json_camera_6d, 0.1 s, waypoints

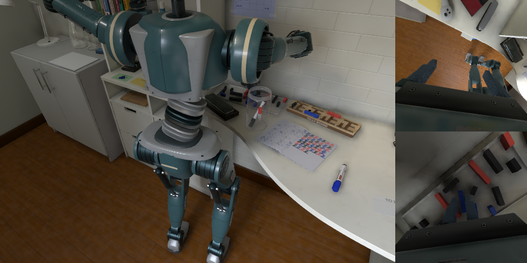R 290 -212 1368, 34 61 72, 52 51 -68, 19. L -247 -427 1185, 5 78 63, 92 20 -33, 110. Base. Camera 756, -5 -78 -63
{"right": {"position": [0.290, -0.212, 1.368], "rotation": [0.780, -0.609, 0.142, 0.523, 0.511, -0.683], "gripper": 0.019}, "left": {"position": [-0.247, -0.427, 1.185], "rotation": [0.380, -0.599, 0.705, 0.924, 0.201, -0.326], "gripper": 0.110}, "base": [0.000, 0.000, 0.000]}

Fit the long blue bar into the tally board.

{"right": {"position": [0.290, -0.200, 1.378], "rotation": [0.781, -0.608, 0.140, 0.521, 0.512, -0.683], "gripper": 0.019}, "left": {"position": [-0.247, -0.427, 1.185], "rotation": [0.380, -0.599, 0.705, 0.924, 0.201, -0.326], "gripper": 0.110}, "base": [0.001, 0.000, 0.000]}
